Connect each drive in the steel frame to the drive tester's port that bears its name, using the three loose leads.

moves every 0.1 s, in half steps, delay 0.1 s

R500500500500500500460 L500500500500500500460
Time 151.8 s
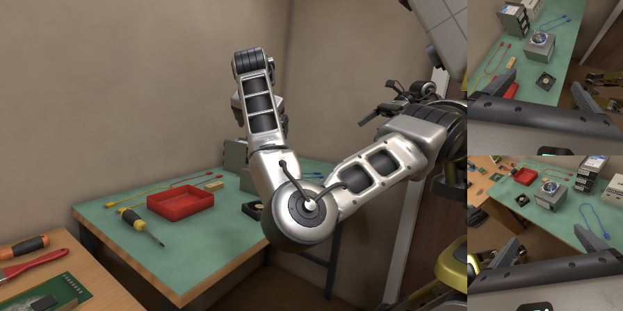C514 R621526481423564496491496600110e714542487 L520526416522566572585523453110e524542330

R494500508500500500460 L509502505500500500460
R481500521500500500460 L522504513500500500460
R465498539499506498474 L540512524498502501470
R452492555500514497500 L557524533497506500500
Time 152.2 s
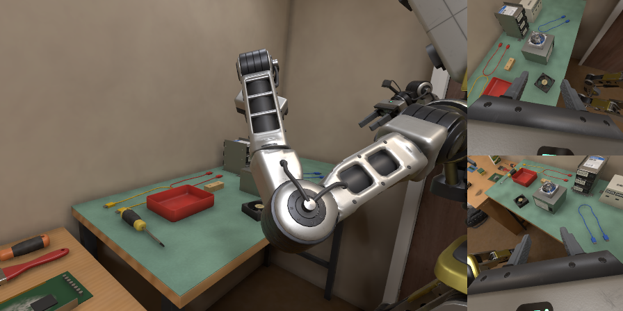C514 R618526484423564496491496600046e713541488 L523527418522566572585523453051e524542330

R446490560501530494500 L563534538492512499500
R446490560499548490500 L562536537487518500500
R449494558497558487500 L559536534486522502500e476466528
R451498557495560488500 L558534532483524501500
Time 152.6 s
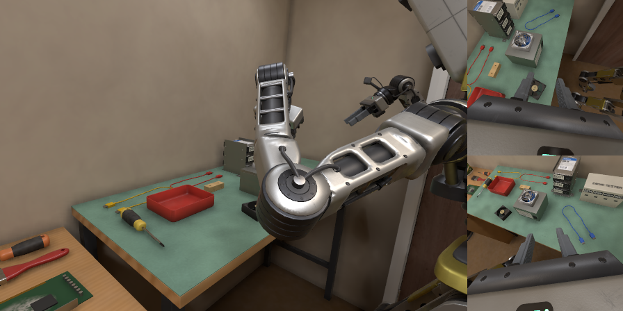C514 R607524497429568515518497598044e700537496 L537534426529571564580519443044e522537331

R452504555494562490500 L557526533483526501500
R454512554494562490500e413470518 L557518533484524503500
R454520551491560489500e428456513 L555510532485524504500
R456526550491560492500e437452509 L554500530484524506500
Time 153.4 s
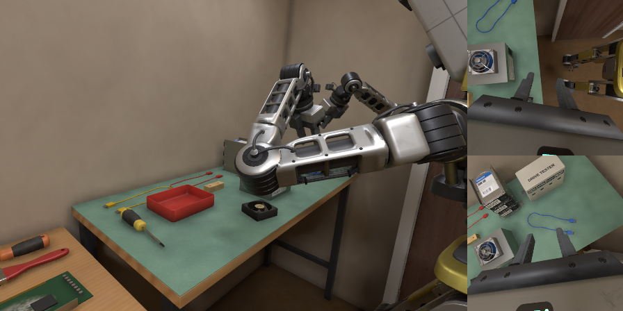C514 R587534520474582552589498546044e667520503 L561537440540586532553506415044e515537370

R462536545489556499500 L547476526488520507500e500434562
R465530539489550499500 L540480524491518508500e507446559
R470520533490540501500 L534486521492514506500e510460549
R475512523494528502500 L528494515495510504500e508470532
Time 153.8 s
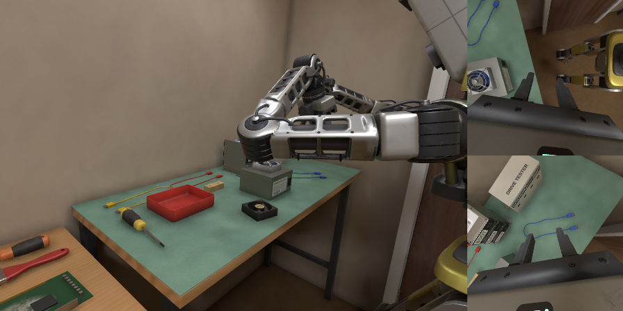C514 R579541530497586551600499507044e651516500 L571532445538591518540501408044e515524386

R484506516496516501500 L518498509497506503500
hold
L501500502
hold
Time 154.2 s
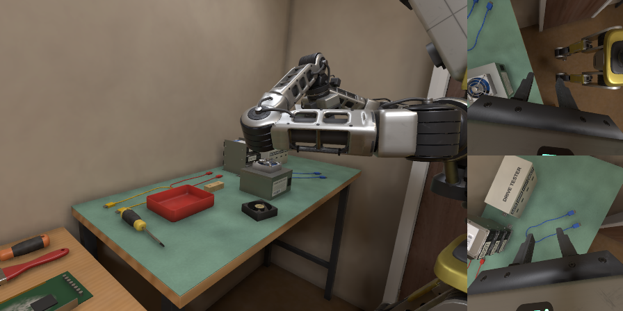C514 R576542533502587549600499497044e644515497 L574532447537592514536500407044e517520391

hold
R500502500 B503500504
B513500516
B525501532
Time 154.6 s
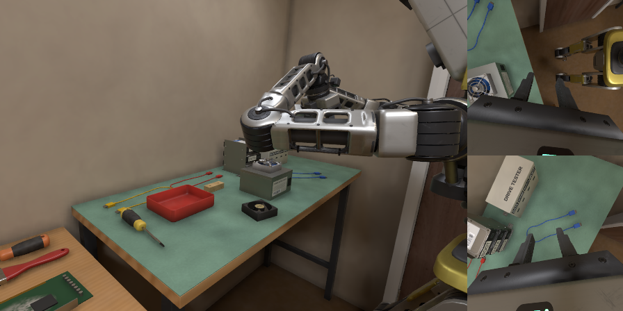C514 R576542532501587549600500498044e643515497 L574531447537592515537500407044e517520391

R493504501 L494502502 B536502547
L494502499 B545502558
B551503565
R498500501 B554503569
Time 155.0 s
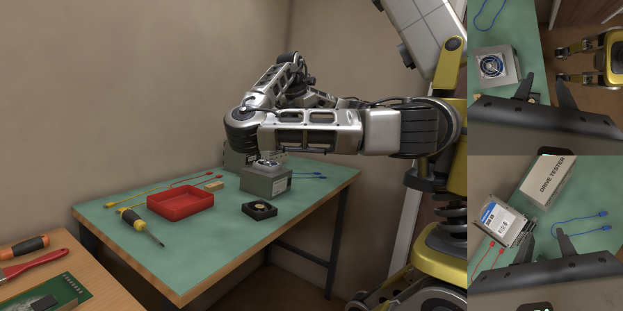C514 R542542534494587548599500513044e619515508 L553531449534592520551500414044e508520385

R499500498 B554503570
B551503566
B545503558
B537502547
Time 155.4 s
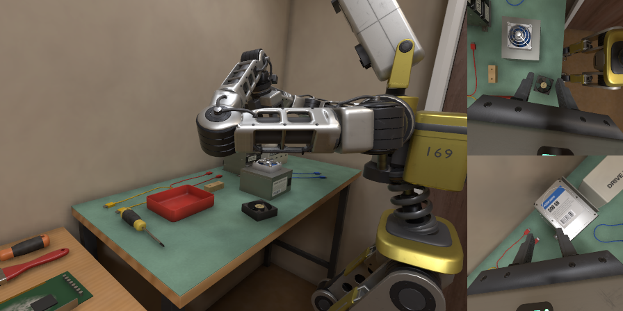C514 R498542528484587546594499533044e578515519 L526532448530592527567500426044e495520376

B526501534
R504498502 B513500518
B503500502
L504498502 B499500488
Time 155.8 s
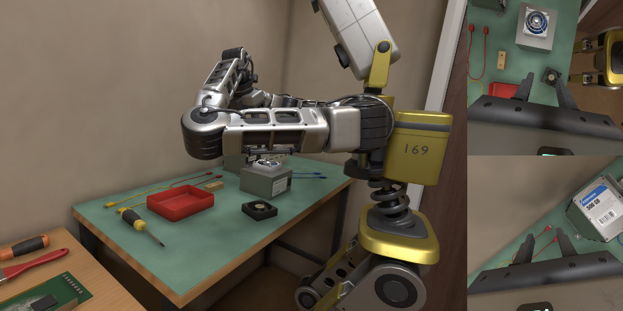C514 R480542523481587544591499541044e556515521 L515532445527592530574500432044e489520369

R501500502 B499500476
R501502504 L500500503 B500500465
B500500454
B500500445
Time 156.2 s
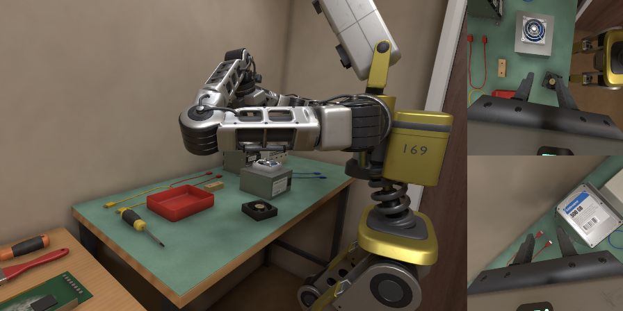C514 R488542531483587546594499535044e564515524 L518531451529592528569500428044e486520377

R501500502 L501500502 B501500437
B501500431
B500500426
B500500424
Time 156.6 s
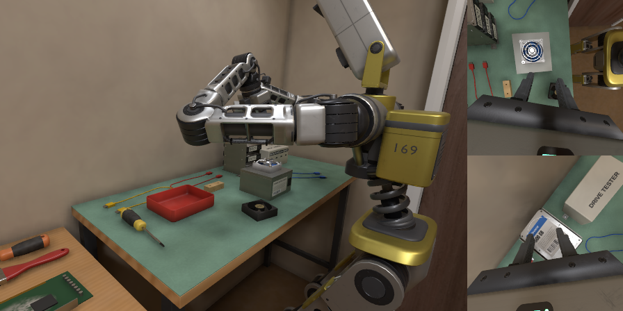C514 R514542553493587548599500515044e584515529 L526531468534592521552500415044e480520399

R502498499 B500500423
B500500425
B500500428
B500500434
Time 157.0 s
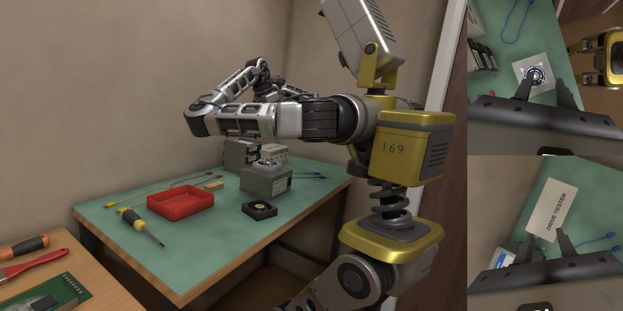C514 R548542568505587548600500491044e610515529 L540531483538592512531500405044e479520427

B500500441
B500500450
R497500500 B500500460
L499500498 B500500471
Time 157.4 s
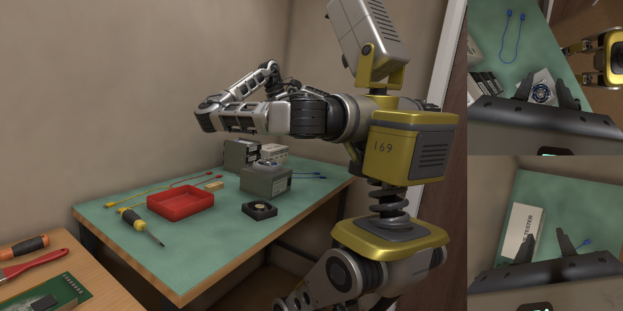C514 R574542575513587547597500474044e630515526 L552531493540592505514500401044e483520449

B500500482
R497500500
hold
L497500500
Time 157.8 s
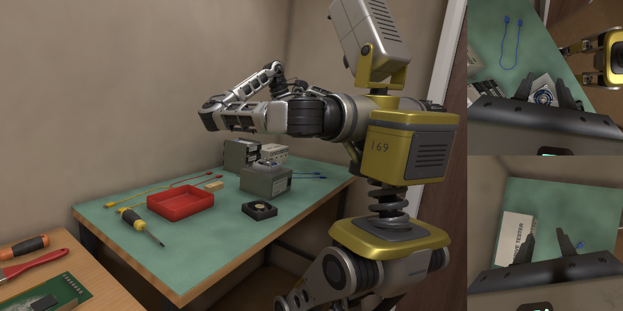C514 R581542576515587546595500470044e636515524 L555531495540592504510500400044e485520456

hold
hold
R513502503498508501500 L512502511
R526504507498516501500 L526504525
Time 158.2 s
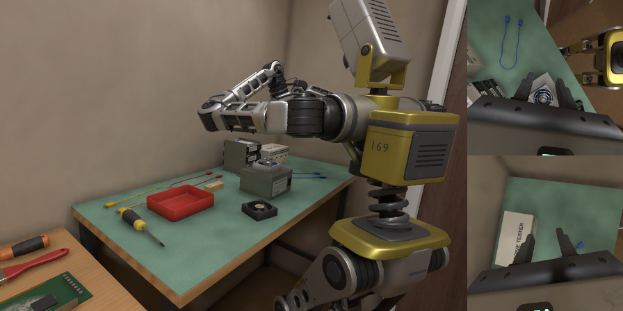C514 R581542576515587546595500470044e636515524 L555531495540592504510500400044e485520456

R544512513496528501500e515494503 L545512541
R558520514494538502500e519492505 L558524551
R568528516493546504500 L567538561
R574540517494548505500 L572550568
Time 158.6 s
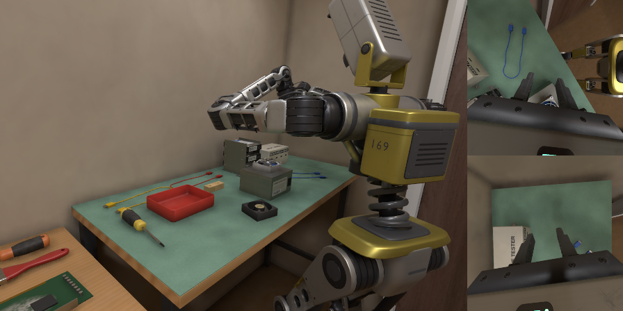C514 R591545579524589539585500448044e639514524 L566535504540592503510500400044e492520464

R575546518494548505500 L575558568
R572550518494546505500 L572564565
R568554516495546507500 L568570563
R565556516497546505500 L566576560
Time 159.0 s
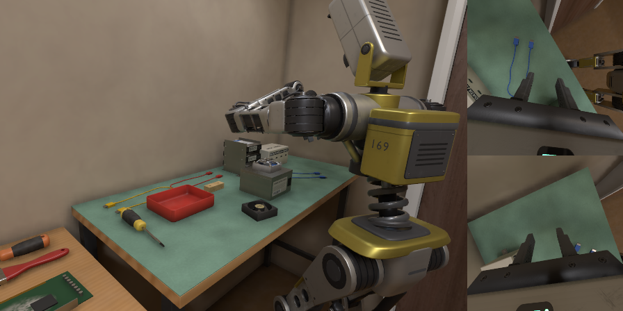C514 R607555582531592524562500421044e644518524 L582548518540592503509499400044e506524474

R565560516497548505500 L563580557502498499500
R558560514496550508500 L558582553
R546554511498548507500 L547576544
R533548509498540507500 L535568533502500499500
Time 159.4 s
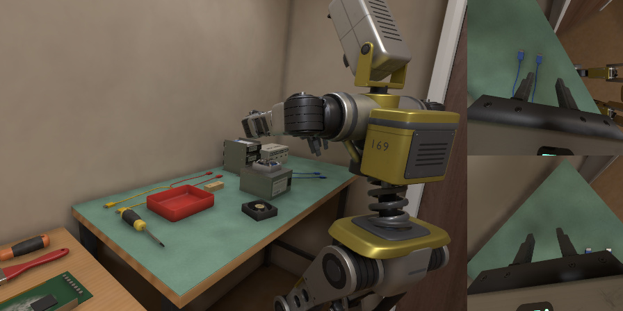C514 R621568585533594509528500404044e648523524 L595566530540592503510499401044e520529479

R521536506499526506500 L521554522
R513526503501512502500 L510542512
R506516501500504500500 L505528506
R503508500 L503516500
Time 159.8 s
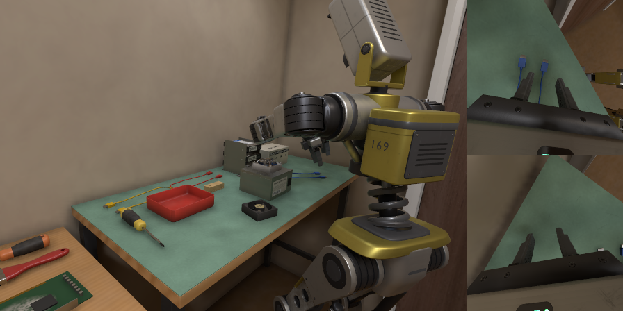C514 R625576586531595504512500401044e647526523 L599577534540591504510500400044e527534480

R500504500 L500506500
hold
hold
hold
L510512502500504500500
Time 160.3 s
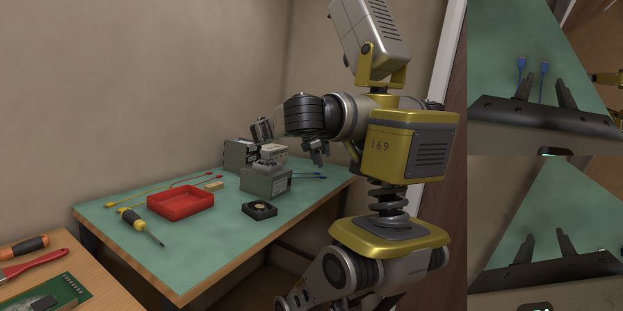C514 R625577586531595503512500401044e647527523 L599578534540591504510500401044e528535480

L521526503500510500500
L525538502500514500500
L525544502500514500500
L520542502500512500500
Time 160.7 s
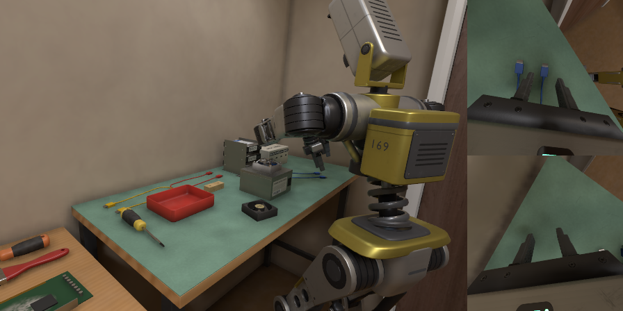C514 R625577586531595503512500401044e647527523 L602582535541591502505500400044e532536481

L513538503
L507530502502502499500
L504520502
L501512502
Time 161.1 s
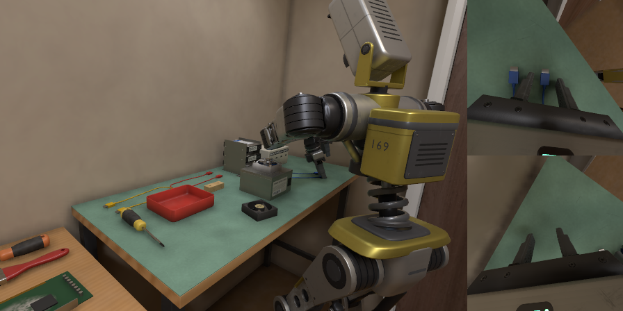C514 R625577586531595503512500401044e647527523 L606591535541591499498500400044e537539480

L500508500
hold
L500510500501500502460
L500510500501500502460
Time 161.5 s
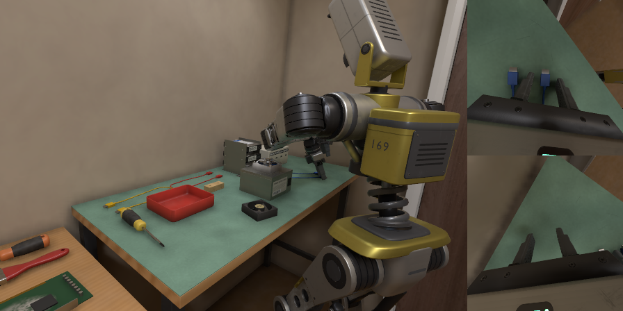C514 R625576586531595504512500401044e647527523 L606592535541591499498500400044e538540480

L501510502500500500460
L501510504500500500483
hold
hold
R496502495 L498490501
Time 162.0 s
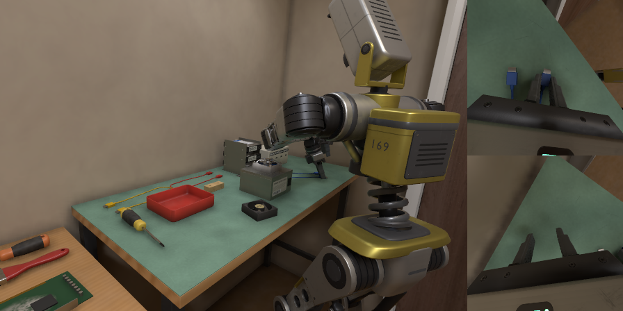C514 R625576586531595504512500401044e647527523 L606592535541591499497500400017e538539480

R488500486500498500500 L493472495
R476498468501496502500 L482452484
R462494448500496503500 L465444474
R448494429498496501500 L449448464e430498488
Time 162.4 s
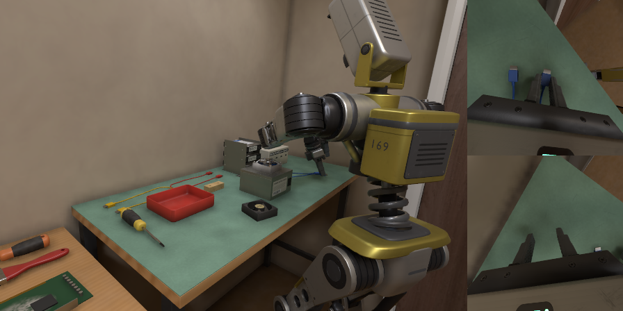C514 R622576583531595505513500401044e650528523 L604586533541591499497500400017e534538480

R439494415498496501500e520502499 L436460454
R434494409500496503500e512478505 L431472451
R437494412498496501500e504468505 L433480451
R443502420498496501500e490472506 L439488455
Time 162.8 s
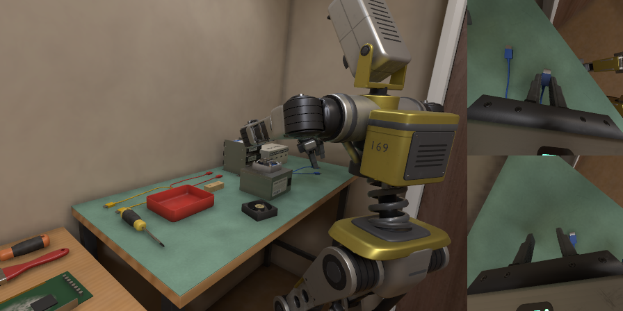C514 R610575565529595506517501401044e654529523 L591577525541591500498501400017e517538476

R452506433498496501500e488474505 L447492461
R466510453 L457496468
R478512471498498501500 L467500476
R488512486 L477500485
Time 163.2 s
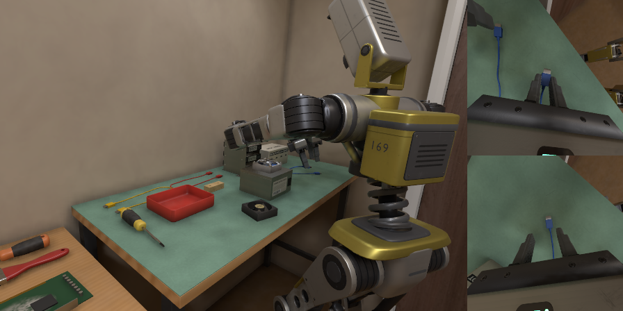C514 R599576551529596507520501402044e652524524 L580575516541591499497500400017e504538469

R496510495 L487500490
hold
hold
hold
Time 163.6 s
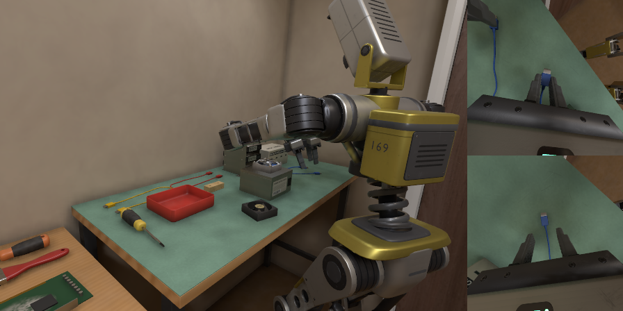C514 R598578549528596506520500402044e651525524 L576575513541591499497500400017e501539467

R510512502498502501500
R518526503498504501500
R524538504500506500500
R524544504500506500500
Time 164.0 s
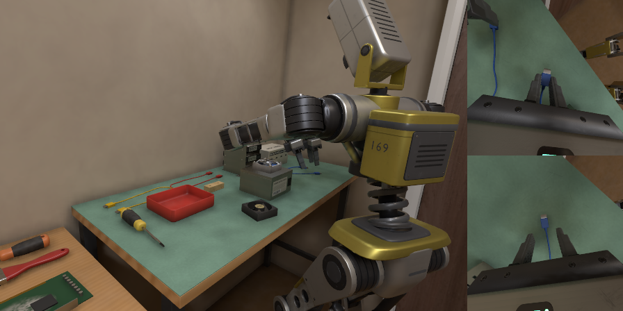C514 R600581550528596505519500402044e653527523 L576575514541591499497500400017e501539467

R518544503500506500500
R513538503
R504528502
R501520502
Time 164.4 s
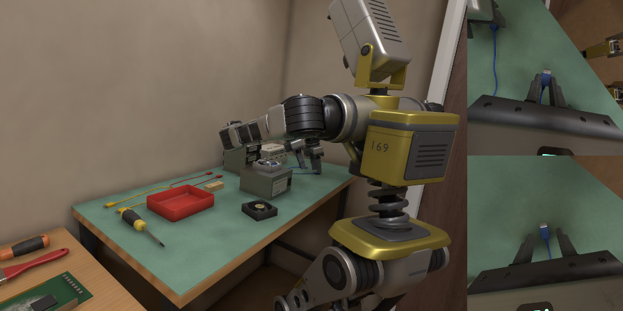C514 R604590550528596504515500401044e656531522 L576575514541591499497500400017e501539467

R500514500
R500508500
hold
hold
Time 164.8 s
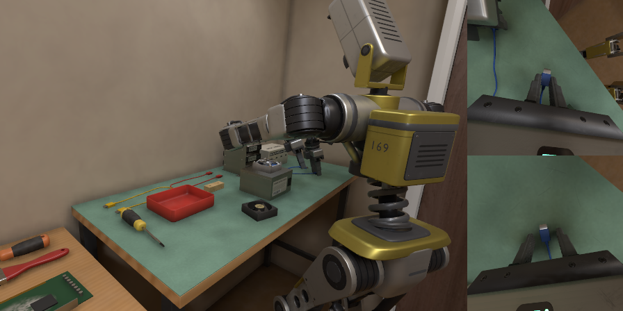C514 R604592550528596504515500401044e655532522 L576575513541591499497500400017e501539467

R500506500498500501460
R500506500498500501460
R502506499500500500464
hold
hold
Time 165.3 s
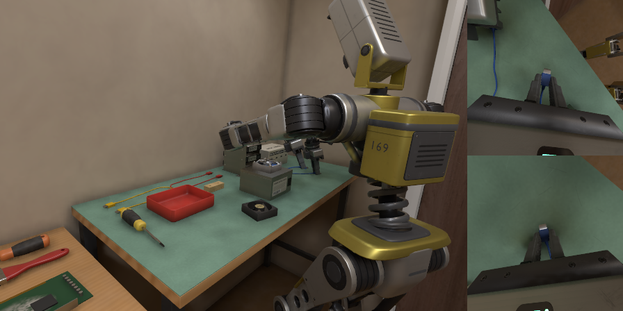C514 R604592551527596504515500401017e656532522 L576575514541591499497500400017e501539467

hold
R500488500 L498486501500494500500
R498464501500498500500 L497470503500486500500
R497434503501496502500 L495448504500476500500
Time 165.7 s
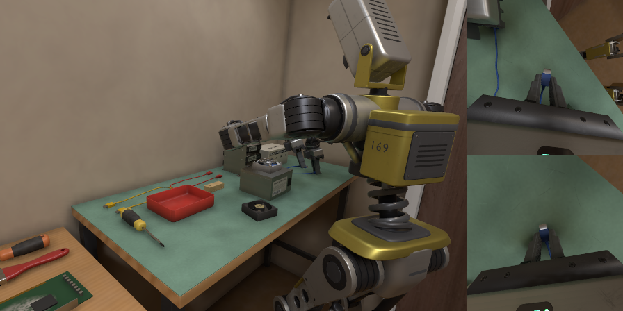C514 R604590551528596504515500401017e656531522 L576573514541591500501500400017e501538467

R500416503500494500500 L492432506500468500500
R499398506500480500500e506436508 L485416513500458500500
R496384508500464500500e508402506 L480408519500450500500e491474502
R493382511500450500500e506392501 L472408526500446500500e492448506
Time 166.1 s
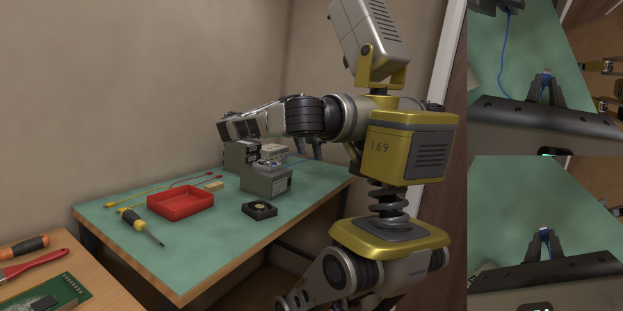C514 R604574551527596507523501403017e657522523 L574560515540591509523500403017e498531467

R489388515499444498500e502404493 L467414533498442501500
R484398518499440498500e499424490 L460424539500440500500
R478410521500438500500e495444491 L457440542500438500500
R475428523500436500500 L452458545500436500500
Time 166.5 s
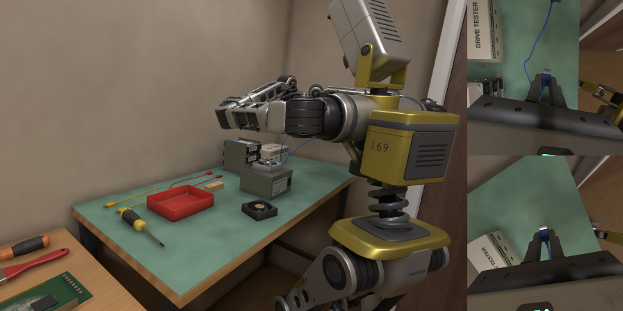C514 R601547555521596518564500423017e657501523 L566540523531591527566500425017e497520468

R472444526500434500500 L450472547500436500500
R471462527500434500500 L448490544500436500500
R468478527503436500500 L450506539501436502500
R465498527503436500500 L453526534501436502500
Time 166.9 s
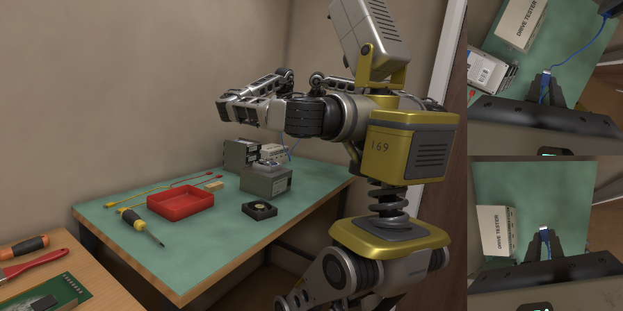C514 R595536561510596525593500463017e656496522 L555535533515591538593500464017e497514469

R464514525500434500500 L456540529500436500500
R464530525500434500500 L459556519500436500500
R466544525500436500500 L465568511500436500500
R470560523500436500500 L473578502500438500500
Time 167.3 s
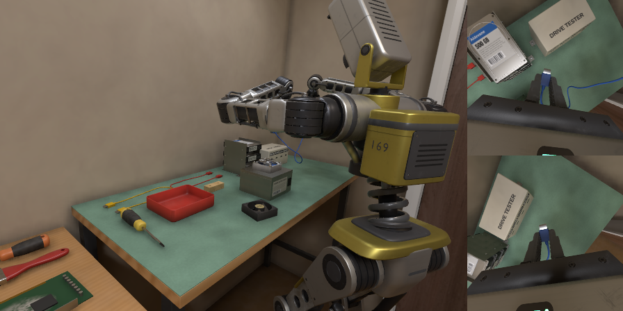C514 R587540566497596527599500511017e654498522 L545545539495591540599500512017e498516469

R471572519501436502500 L478586495500438500500
R474582516501436502500 L484590487500436500500
R479588515500438500500 L490592482500438500500
R482588513502446499500 L494582484500448500500
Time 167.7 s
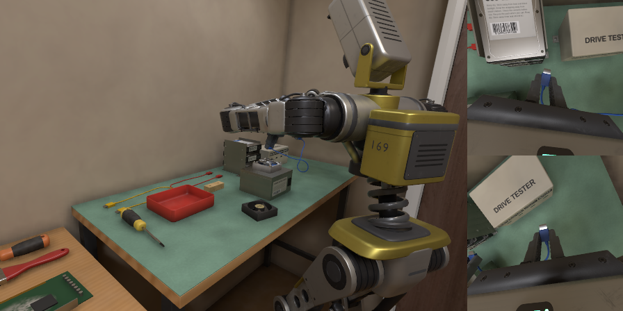C514 R581556570485596523583500556017e653507524 L541564537477591533582500557017e500524471

R486580509503458500500 L497568487500462500500
R491564505501472502500 L498550491500476500500
R495548504500484500500 L499534496500488500500
R497530503 L499520498500494500500
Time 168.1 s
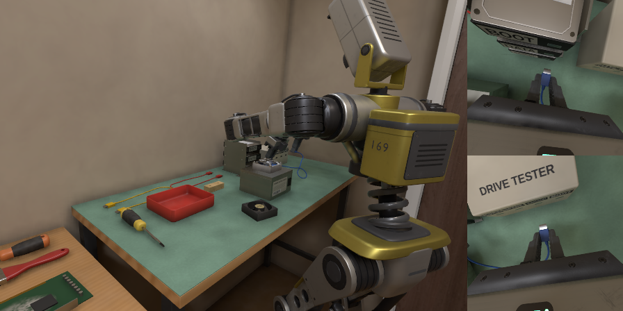C514 R578572572479596518564500577017e651517524 L540577535469591527565500576017e504532471

R498518501500498500500 L499512498
hold
hold
R500500500
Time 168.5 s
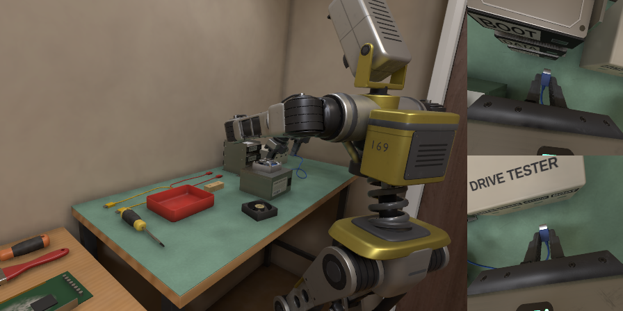C514 R578576573478596518563500578017e651519524 L540579534469591526564500577017e505533471

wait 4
R494508502 L497508503
R486518509 L494518505
R479522515500502500500 L491522505
R477518519 L488520507
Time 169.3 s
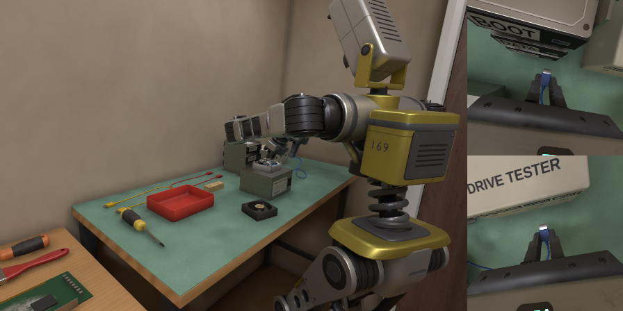C514 R576579574479596517563500578017e649520524 L539582535469591526564500577017e505534471

R477512516 L488512507
R480506514 L491504508
R486502512 L492500506
R489500509501500502500 L491500508
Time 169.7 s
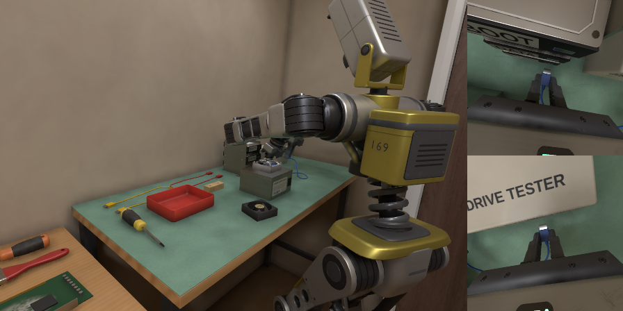C514 R572581577479596518564500577017e641522524 L537584537469591526564500577017e504535470

R489498509 L489500509
R491498508 L492500509
R491500508 L491500508
R491500508 L491498508501502502500
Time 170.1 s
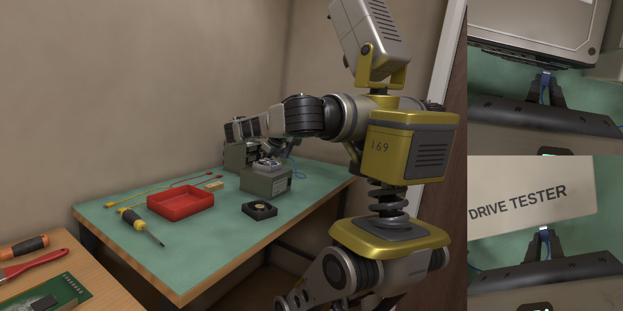C514 R569581579478596518564500577017e637522523 L535584538469591526564500577017e504535470

R488498510503500503500 L488498510
R485498513504500505500 L482500515505500503500
R480498517504500505500 L480500519
R477498519505500506500 L477498522507500505500
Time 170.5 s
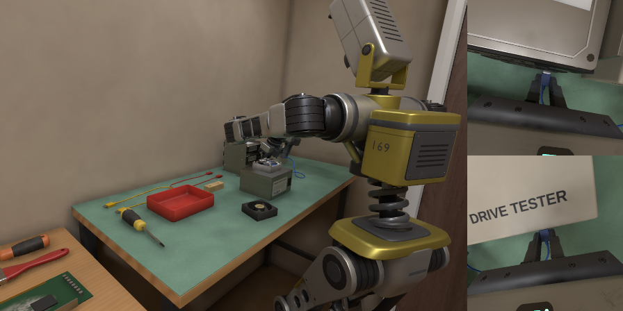C514 R568581580478596518564500577017e634522523 L534584539469591527565500576017e504535470

L480498519
R483498514
R482498513 L482498515
hold
R483498511 L483498514
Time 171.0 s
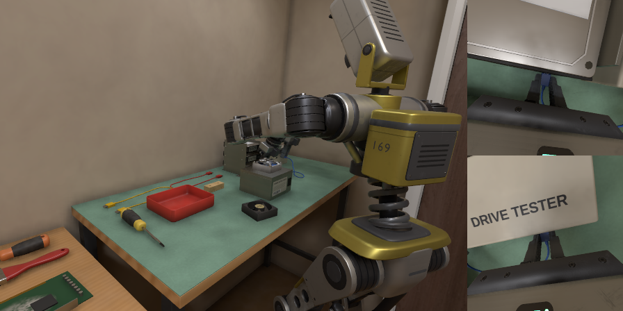C514 R568581581478596518564500577017e632523522 L533584540469591527565500576017e504534470

R490498506503500503500 L491500508503500503500
R500500500500500500500 L500500503501500502500
R502500499 L502500499500500500500
R502500499501500502517 L502500499500500500517
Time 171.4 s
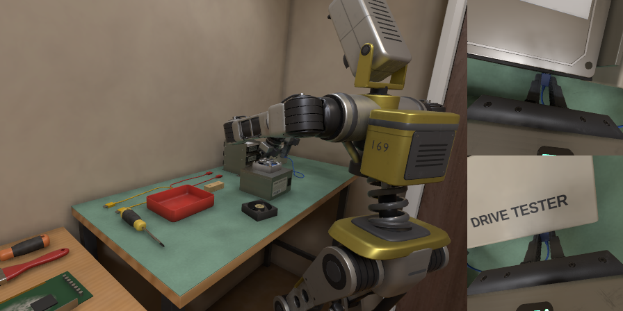C514 R568581581478596518564500577017e633522523 L533584540469591526565500576017e504534470

hold
hold
hold
R502498499 L502498499
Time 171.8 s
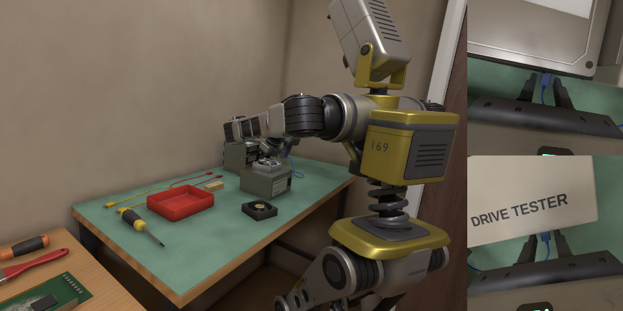C514 R568581581478596518564500577034e634522523 L534584539469591526565500576034e504534470

R502490499 L503486497
R503476497 L505470496
R508458491500504500500 L509448489500502500500
R512442483499510498500 L513426484500506500500
